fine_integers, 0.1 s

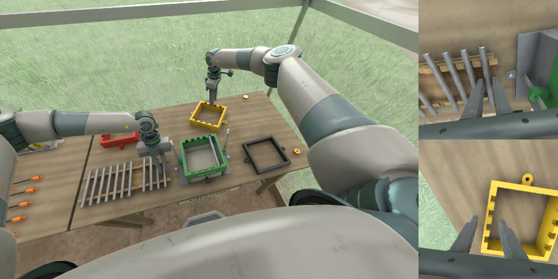R 790 -214 73, 0 0 -100, -83 56 0, 46. L 432 127 26, -34 0 -94, 0 -100 0, 19. Base. Camera 127 -18 657, 55 -14 -82, -25 -97 0
79025,-21404,7325,-14785,27690,-2,4608,43165,12688,2620,-30897,-70,5451,1864,0,0,0

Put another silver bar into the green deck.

79033,-21412,7312,-14785,27686,3,4608,43159,12646,2618,-30886,-71,5451,0,-2,-11,1
